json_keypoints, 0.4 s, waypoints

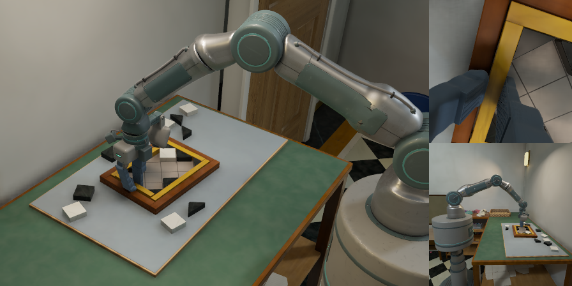R 690 150 40, 0 0 -100, -6 -100 0, 15. Base. Camera -73 1024 972, 43 -71 -56, -83 -55 6
{"arm": {"points": [690.0, 150.0, 159.9, 690.6, 167.6, 39.9, 688.4, 132.9, 39.8]}, "base": [0.0, 0.0, 0.000]}

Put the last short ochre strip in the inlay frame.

{"arm": {"points": [688.7, 151.5, 158.2, 689.3, 167.8, 38.2, 687.1, 134.6, 38.3]}}
